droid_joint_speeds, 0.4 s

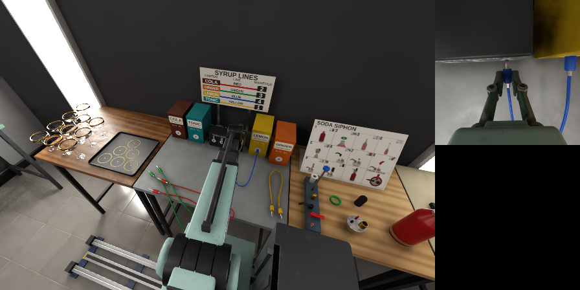R joints 86 82 61 70 -3 -58 6, 92 -673 60, -1 -40 -92, -100 2 0, 17. Torso joints 714. Base. Head -73 45. Camera -21 93 857, 21 -68 -71, -96 -29 0

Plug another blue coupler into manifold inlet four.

[0.00, 0.00, 0.013, 0.013, 0.00, 0.00, 0.00, 1.00, 0.000, 0.000, 0.000, 0.000, 0.00, 0.00]
